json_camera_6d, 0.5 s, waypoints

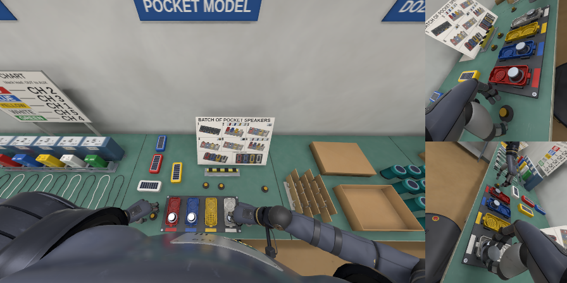R 117 351 630, 0 58 81, -96 -22 16, 24, tips 15 25 125, 25 64 126, 6 65 125, -10 41 58, -22 41 52. L -299 354 681, 0 58 81, -72 57 -41, 43, tips 15 -18 125, 24 -76 126, 6 -76 125, -10 -41 66, -22 -39 60. Base. Camera 801, 0 -58 -81
{"right": {"position": [0.117, 0.351, 0.630], "rotation": [-0.270, 0.783, -0.561, -0.963, -0.220, 0.156], "gripper": 0.024, "thumb": [0.015, 0.025, 0.125], "index": [0.025, 0.064, 0.126], "middle": [0.006, 0.065, 0.125], "ring": [-0.010, 0.041, 0.058], "little": [-0.022, 0.041, 0.052]}, "left": {"position": [-0.299, 0.354, 0.681], "rotation": [0.698, 0.583, -0.416, -0.716, 0.568, -0.406], "gripper": 0.043, "thumb": [0.015, -0.018, 0.125], "index": [0.024, -0.076, 0.126], "middle": [0.006, -0.076, 0.125], "ring": [-0.010, -0.041, 0.066], "little": [-0.022, -0.039, 0.060]}, "base": [0.000, 0.000, 0.000]}

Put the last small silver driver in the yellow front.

{"right": {"position": [0.007, 0.341, 0.647], "rotation": [-0.270, 0.784, -0.559, -0.963, -0.221, 0.156], "gripper": 0.009, "thumb": [0.017, 0.046, 0.119], "index": [0.022, 0.051, 0.122], "middle": [0.006, 0.056, 0.121], "ring": [-0.010, 0.044, 0.056], "little": [-0.022, 0.042, 0.051]}, "left": {"position": [-0.298, 0.354, 0.681], "rotation": [0.698, 0.583, -0.416, -0.716, 0.568, -0.406], "gripper": 0.043, "thumb": [0.015, -0.018, 0.125], "index": [0.024, -0.076, 0.126], "middle": [0.006, -0.075, 0.125], "ring": [-0.010, -0.041, 0.066], "little": [-0.022, -0.040, 0.059]}, "base": [0.000, 0.000, 0.000]}
